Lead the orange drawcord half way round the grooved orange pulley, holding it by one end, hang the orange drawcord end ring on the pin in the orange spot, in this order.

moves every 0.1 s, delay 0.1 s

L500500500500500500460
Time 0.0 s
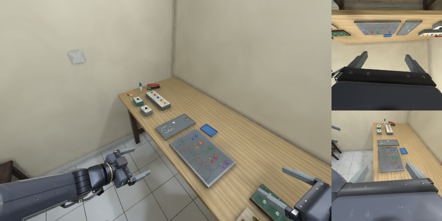C538 R582607302462548580586486549110e550536219 L475628331565545561438485577110e430537252

L502501502502502503460
L505503506504504507460
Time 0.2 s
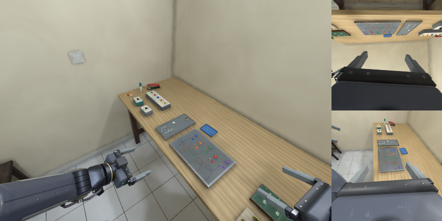C538 R582607302462548580586486549110e550536219 L475628331565545561438485577110e430537252

L509506510507507511500
L512508513509509514500
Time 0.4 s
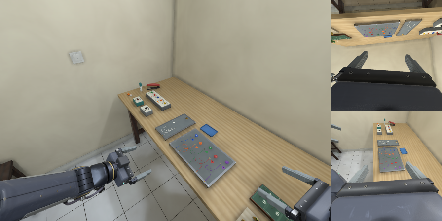C538 R582607302462548580586486549110e550536219 L476629333565547560442478579107e429537254

L514510516511511517460
L516511519512514520460
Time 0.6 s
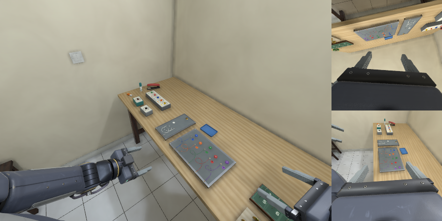C538 R582607302462548580586486549110e550536219 L479631336564549559451467581078e428537258

L519513521513517523460
L520514523515519525463
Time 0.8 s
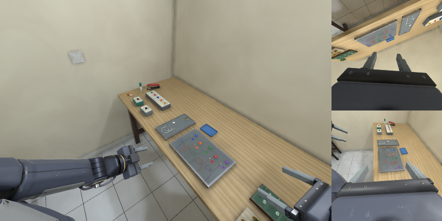C538 R582607302462548580586486549110e550536219 L482633340562554557466454582050e427538264

L521516524516521525500
L522516524516523525500
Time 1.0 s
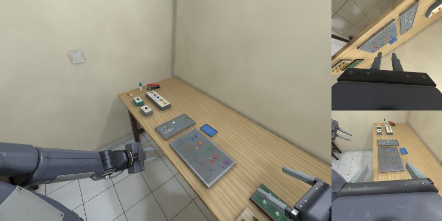C538 R582607302462548580586486549110e550536219 L487636345560559554487440579021e426538272

L522516524515523525500
L522517524515524525500
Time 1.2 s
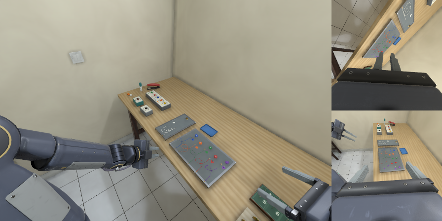C538 R582607302462548580586486549110e550536218 L491640350558564551511432572020e428540281

L521518523514525524500
L520518523513527524500
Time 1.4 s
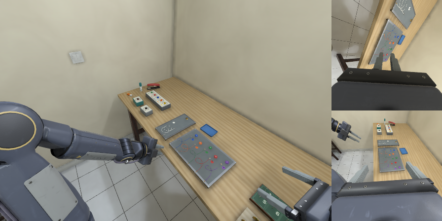C538 R582607302462548580586486549110e550536218 L496644355555569548535429561020e431541289

L517516520511524521500e495520536
L512512517509518515500e482524532
